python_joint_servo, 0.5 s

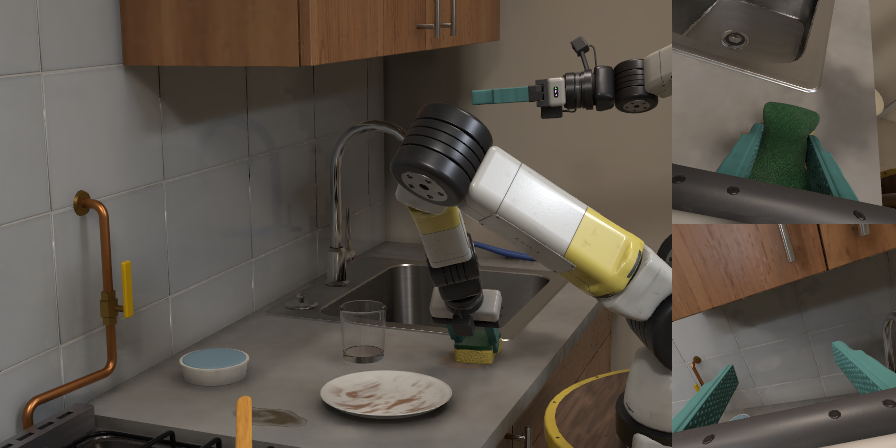R joints 26 -29 -9 137 97 43 65, 484 -274 433, 98 19 -7, 18 -98 -8, 110. L joints 30 48 60 132 127 -9 -20, 452 -142 24, 5 -70 -72, -100 -8 0, 49. Camera -91 1644 603, 40 -89 -19, -91 -41 -2
right.servo_j([0.451, -0.500, -0.154, 2.384, 1.694, 0.750, 1.129])
right.gripper.move(0.110)
left.servo_j([0.524, 0.831, 1.045, 2.301, 2.219, -0.151, -0.343])
left.gripper.move(0.049)

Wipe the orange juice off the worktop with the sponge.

left.servo_j([0.575, 0.974, 1.120, 2.140, 2.218, -0.326, -0.436])
left.gripper.move(0.046)
